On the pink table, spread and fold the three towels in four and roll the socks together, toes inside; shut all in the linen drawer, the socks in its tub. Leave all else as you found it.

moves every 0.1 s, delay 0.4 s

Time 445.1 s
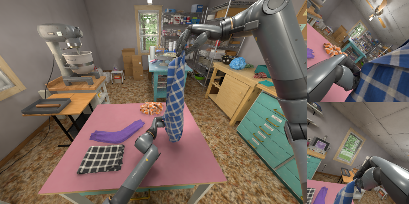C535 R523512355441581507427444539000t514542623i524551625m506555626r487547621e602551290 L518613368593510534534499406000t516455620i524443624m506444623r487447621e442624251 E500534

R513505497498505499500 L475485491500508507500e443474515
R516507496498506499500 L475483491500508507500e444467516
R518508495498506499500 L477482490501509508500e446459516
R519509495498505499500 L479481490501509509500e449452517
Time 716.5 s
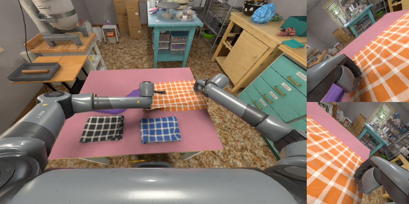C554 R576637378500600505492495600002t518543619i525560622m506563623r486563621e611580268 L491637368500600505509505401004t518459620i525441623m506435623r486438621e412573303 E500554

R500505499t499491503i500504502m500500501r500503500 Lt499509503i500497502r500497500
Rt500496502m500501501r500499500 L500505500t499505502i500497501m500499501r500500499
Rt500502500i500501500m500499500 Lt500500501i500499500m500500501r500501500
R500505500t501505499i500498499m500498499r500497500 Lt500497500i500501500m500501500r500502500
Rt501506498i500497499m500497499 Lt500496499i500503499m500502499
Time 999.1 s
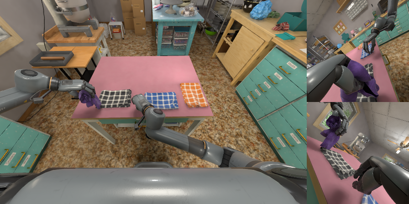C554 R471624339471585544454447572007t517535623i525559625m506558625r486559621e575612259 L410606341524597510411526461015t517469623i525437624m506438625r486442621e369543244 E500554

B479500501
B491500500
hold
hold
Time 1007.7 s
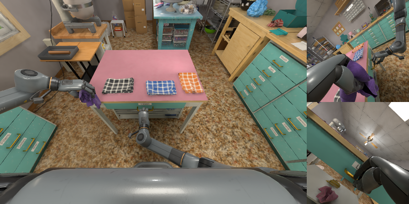C554 R478662347498571571498429571007t517535624i525559625m506559625r486560621e553618253 L410606341524597510411526461015t517469623i525437624m506438625r486442621e370542247 E500554

R500499505t500494500i501506500m500506501r499506500
R500499506t500495500m500505500
R501500506
R501502507
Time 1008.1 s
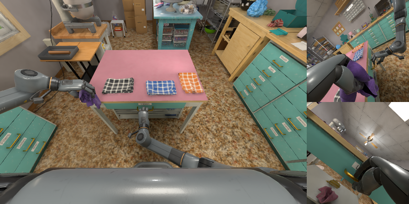C554 R477662347498571571498429571015t517531624i525563625m506563624r486563621e553618253 L410606341524597510411526461015t517469623i525437624m506438625r486442621e370542247 E500554

R501504506
R500505505
R500507503
R500507502
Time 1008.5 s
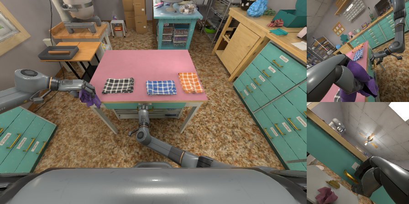C554 R478662350498571571498429571025t517526624i525568625m506568624r486568621e552618255 L410606341524597510411526461015t517469623i525437624m506438625r486442621e370542247 E500554

hold
R500501500
hold
hold
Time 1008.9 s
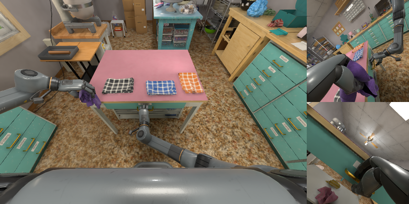C554 R478664352498571571498429571026t517526624i525568625m506568624r486568621e551617257 L410606341524597510411526461015t517469623i525437624m506438625r486442621e370542247 E500554

Rt500503500i500498500m500499500
Rr500497500
Rt500508498i500496499m500498499r501494500
Rt500504500i500497500m500497500r500498500
R500499501t500502500i500497500m500496500r500497500
Rm500496501
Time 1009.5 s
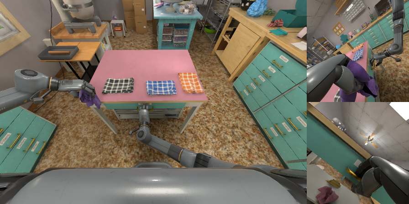C554 R478665352498571571498429571023t517528624i525566625m506567624r486567621e551617257 L410606341524597510411526461015t517469623i525437624m506438625r486442621e370542247 E500554

Rt501509497i500495498m500498499
Rt500499500i500499500m500499500
Rt500499500r500497500
Rt501509497i500495498m500496499r500495500
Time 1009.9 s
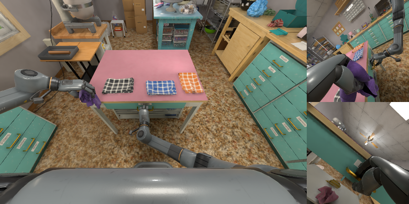C554 R477665352498571571498429571015t517532623i525563625m506563624r486563621e551617257 L410606341524597510411526461015t517469623i525437624m506438625r486442621e369543247 E500554

Rt502523491i499487495m500493497r500497500
Rt503528487i499484493m500491496r500495498
R500499500t502520491i499487495m500494497r500494498
Rt502517493m500494498
Rt502513494i499491497m500497500
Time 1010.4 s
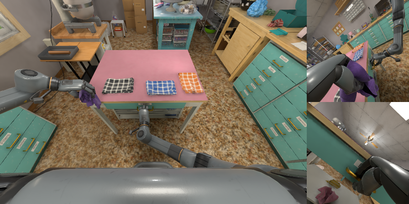C554 R477665352498571571498429571005t518539621i525559623m506560624r486561621e550617257 L410606341524597510411526461015t517469623i525437624m506438625r486442621e369543247 E500554

Rt503518491i499489496m500497499r500496499
Rt504520490i499487495m500496499
Rt504522489i499486494m500495498
Rr500495498
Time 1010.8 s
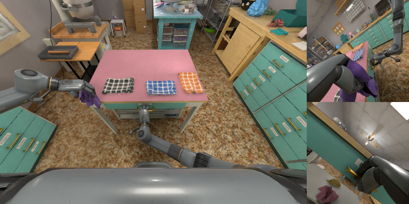C555 R478666352498571570498430571000t517544620i524555622m506555622r486557620e550617257 L410606341524597510411526461015t517469623i525437624m506438625r486442621e370542246 E500554

Rt504522489i499486494
hold
Rt504522489
Ri499485494m500496499
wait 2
Rt504524488i499485493m500496498
hold
R500495495
R500495493
R500495492
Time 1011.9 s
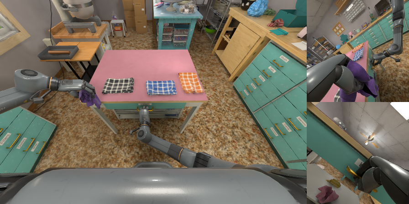C555 R478666352498571570498430571000t517545620i524554623m506553623r487556620e550617257 L410606341524597510411526461015t517469623i525437624m506438625r486442621e370542246 E500554

R499495492
R499495492
R500495493
R500495493
R500495492i499484492m500496498
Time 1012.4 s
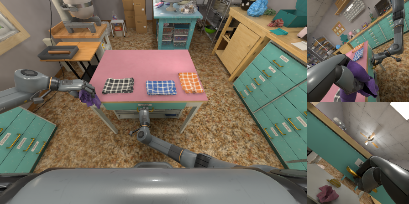C555 R478666350498571570498430571000t517545621i524554623m506553623r487556620e551617256 L410606341524597510411526461015t517469623i525437624m506438625r486442621e370542246 E500554

R500495492
R499495492
R499495492
R500495492
